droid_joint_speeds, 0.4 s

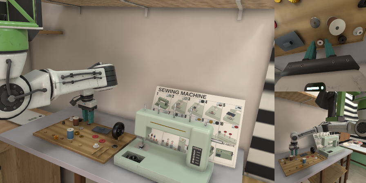R joints 1 89 -108 81 87 -70 75, 880 319 38, 9 1 -100, -10 99 0, 31. Torso joints 418. Base. Camera 126 -556 540, 78 57 -27, 60 -79 6

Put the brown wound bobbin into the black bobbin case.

[-0.01, -0.01, -0.04, -0.02, 0.01, 0.04, -0.01, 0.67, -0.001, 0.000, 0.000, 0.000]
